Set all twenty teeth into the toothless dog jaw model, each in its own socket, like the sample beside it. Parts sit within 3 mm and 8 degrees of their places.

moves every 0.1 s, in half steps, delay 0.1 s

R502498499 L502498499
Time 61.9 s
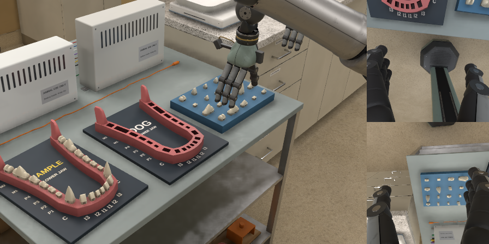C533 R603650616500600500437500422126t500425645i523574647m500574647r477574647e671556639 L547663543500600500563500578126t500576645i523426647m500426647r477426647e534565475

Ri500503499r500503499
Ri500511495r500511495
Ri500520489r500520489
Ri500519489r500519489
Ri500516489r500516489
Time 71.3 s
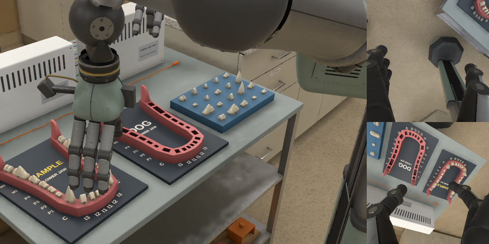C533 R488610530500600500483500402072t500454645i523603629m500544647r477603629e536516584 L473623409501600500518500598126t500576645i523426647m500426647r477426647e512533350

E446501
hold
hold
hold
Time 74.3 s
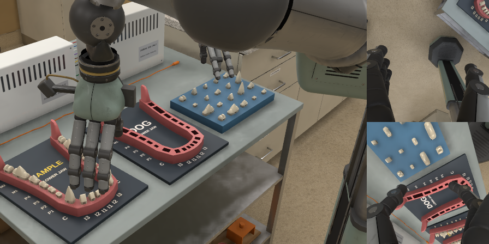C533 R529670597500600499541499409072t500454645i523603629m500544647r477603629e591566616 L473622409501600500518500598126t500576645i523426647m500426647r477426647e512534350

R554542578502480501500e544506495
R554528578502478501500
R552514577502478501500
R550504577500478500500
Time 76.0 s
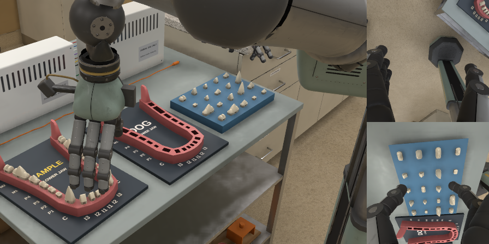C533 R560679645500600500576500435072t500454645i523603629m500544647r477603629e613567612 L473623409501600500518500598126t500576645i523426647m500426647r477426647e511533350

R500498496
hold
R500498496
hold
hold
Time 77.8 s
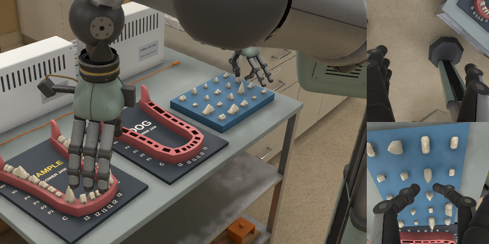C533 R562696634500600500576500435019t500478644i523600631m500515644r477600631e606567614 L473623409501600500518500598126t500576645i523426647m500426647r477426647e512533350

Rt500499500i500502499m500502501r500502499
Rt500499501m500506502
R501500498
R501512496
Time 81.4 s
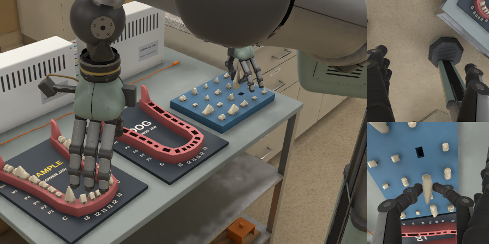C533 R555693623500600500566500425014t500483645i523589639m500515646r477589639e603565614 L473622409501600500518500598126t500576645i523426647m500426647r477426647e512533350

R444498411500532500500
R442498410500534500500
R442498410500534500500
R442500410500532500500
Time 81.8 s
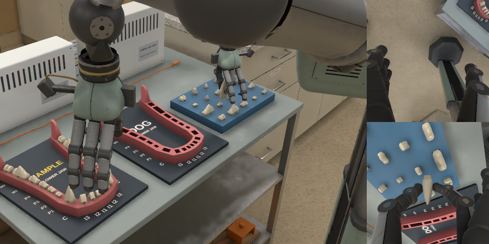C533 R541693601500600500543500410014t500483645i523589639m500515646r477589639e593569616 L473623409501600500518500598126t500576645i523426647m500426647r477426647e512533350

R441498412500532500500
R441498412500532500500e411524492
R440498409500534500500e404522488
R441498412500534500500e403528479
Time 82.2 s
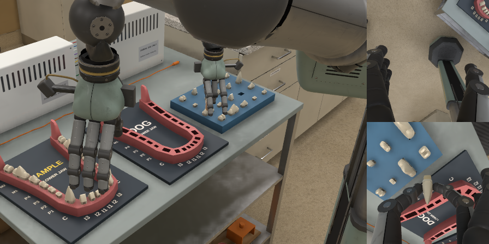C533 R528693582500600500520500402014t500483645i523589639m500515646r477589639e576575615 L473622409501600500518500598126t500576645i523426647m500426647r477426647e512533350

R443498412500532500500e405528473
R443498412500532500500e406526467
R442498410500534500500e403528457
R441500412502534501500e407528452
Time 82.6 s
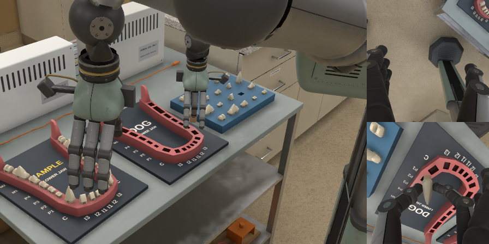C533 R515693563501600500496500400014t500483645i523589639m500515646r477589639e556581610 L473622409501600500518500598126t500576645i523426647m500426647r477426647e512533350

R443498412501532503500e415526449
R445498418499530502500e422524445
R455502432500526500500
R468506448500520500500
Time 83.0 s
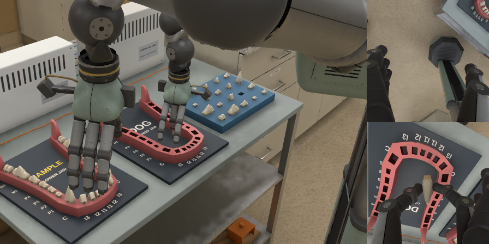C533 R502693544500600500472500404014t500483645i523589639m500515646r477589639e537586599 L473623409501600500518500598126t500576645i523426647m500426647r477426647e512533350

R483508470499512502500
R495508490
hold
R501500503
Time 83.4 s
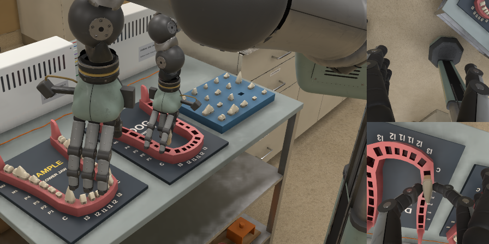C533 R497695536500600500462500407014t500483645i523589639m500515646r477589639e531589592 L473623408501600500518500598126t500576645i523426647m500426647r477426647e512533350

R501500503500500500500
hold
hold
R502502501
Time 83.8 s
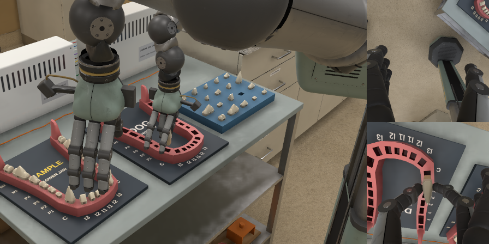C533 R497695536500600500462500407014t500483645i523589639m500515646r477589639e531590592 L473623409501600500518500598126t500576645i523426647m500426647r477426647e512533350

R502506501
R502510501
R502510501
R502510501
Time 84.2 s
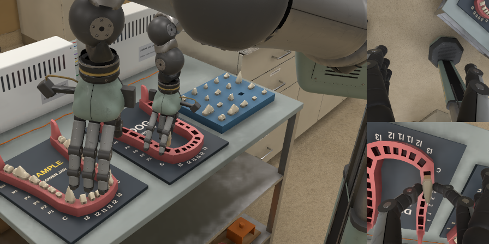C533 R497697536500600500462500407014t500483645i523589639m500515646r477589639e531590592 L473623409501600500518500598126t500576645i523426647m500426647r477426647e512533350

R502510501502502501500
R502510501
R499508502
R501508503
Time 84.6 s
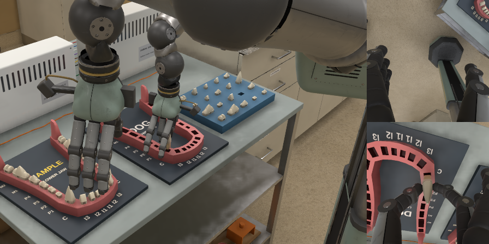C533 R497699536500600501461501408014t500483645i523589639m500515646r477589639e530592591 L473623409501600500518500598126t500576645i523426647m500426647r477426647e512533350

R502506501
R502506501
R502506501
R502508501
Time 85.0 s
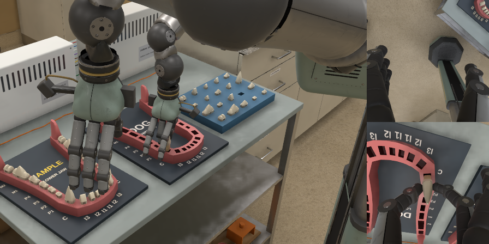C533 R497701536500600501461501408014t500483645i523589639m500515646r477589639e530593591 L473623409501600500518500598126t500576645i523426647m500426647r477426647e512533350

R503510499
R503510499
R502510501
R502510501
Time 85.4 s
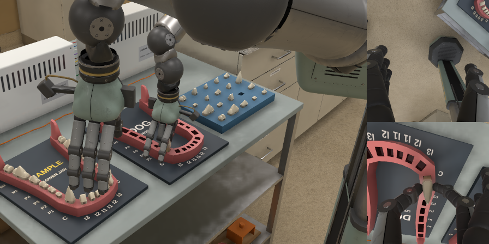C533 R497703536500600501461501408014t500483645i523589639m500515646r477589639e530594590 L473623409501600500518500598126t500576645i523426647m500426647r477426647e512533350

R502510501
R502510501
R502510501
hold
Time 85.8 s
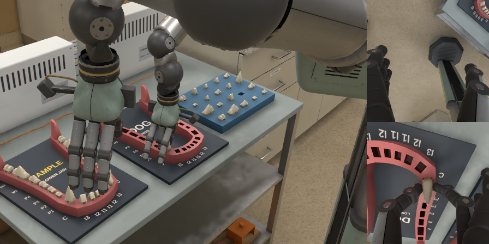C533 R497706537500600501461501408014t500483645i523589639m500515646r477589639e530595590 L473623409501600500518500598126t500576645i523426647m500426647r477426647e512533350

hold
hold
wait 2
R502500501
hold
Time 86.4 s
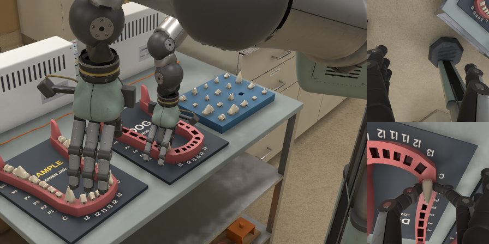C533 R497707536500600501461501408014t500483645i523589639m500515646r477589639e531596589 L473623409501600500518500598126t500576645i523426647m500426647r477426647e512533350

R501500503
hold
hold
R502498501i500501500m500497499r500501500
Rt500501500i500501500m500499500r500501500
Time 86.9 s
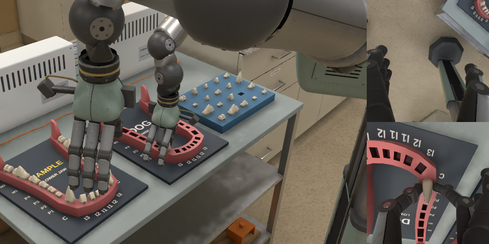C533 R497707537500600501461501408014t500483645i523589639m500515646r477589639e531596590 L473623409501600500518500598126t500576645i523426647m500426647r477426647e512533350

Rt500499500i500499500m500501500r500499500
R502498501i500499500r500499500
R502496501t500499500m500501500
R502494501t500498500m500501500
